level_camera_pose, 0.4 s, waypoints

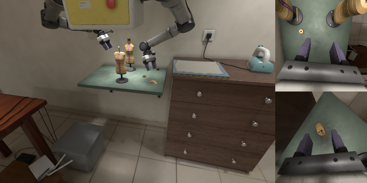R 100 395 1016, 28 87 -41, -83 0 -56, 52. L -256 266 1194, 46 87 -17, -36 0 -93, 52. Base. Camera 1340, -1 51 86, 100 3 0
R525599504528587459417500444052 L436567548546587483464500407052 B500500500

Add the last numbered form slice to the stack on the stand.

R530616502534591476442500418052
